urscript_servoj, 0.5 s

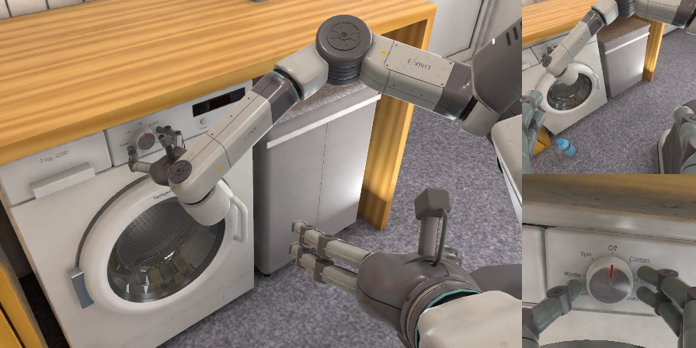R joints 134 23 -126 80 -158 93 17, 887 -320 777, 71 -71 0, -70 -70 15, 54, tips 0 -36 145, 12 36 146, -12 36 147. L joints 73 56 -2 129 -64 82 -111, 466 140 998, 19 -85 -48, -98 -14 -14, 126, tips 0 75 145, 12 -74 147, -12 -74 147. Torso joints 18. Camera 535 471 1342, 10 -78 -62, -99 -13 0
servoj([2.3430, 0.3962, -2.2015, 1.3927, -2.7595, 1.6187, 0.3032]) # right
rq_move(145) # right
set_thumb([0.000, -0.036, 0.145]) # right
set_index([0.012, 0.036, 0.146]) # right
set_middle([-0.012, 0.036, 0.147]) # right
servoj([1.2790, 0.9717, -0.0396, 2.2469, -1.1141, 1.4263, -1.9420]) # left
rq_move(0) # left
set_thumb([0.000, 0.075, 0.145]) # left
set_index([0.012, -0.074, 0.147]) # left
set_middle([-0.012, -0.074, 0.147]) # left
set_torso([0.018])

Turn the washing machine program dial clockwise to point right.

servoj([2.3445, 0.3963, -2.2057, 1.3772, -2.7571, 1.6003, 0.3004]) # right
rq_move(156) # right
set_thumb([0.000, -0.030, 0.146]) # right
set_index([0.012, 0.031, 0.147]) # right
set_middle([-0.012, 0.030, 0.147]) # right
servoj([1.2831, 0.9721, -0.0406, 2.2465, -1.1127, 1.4267, -1.9402]) # left
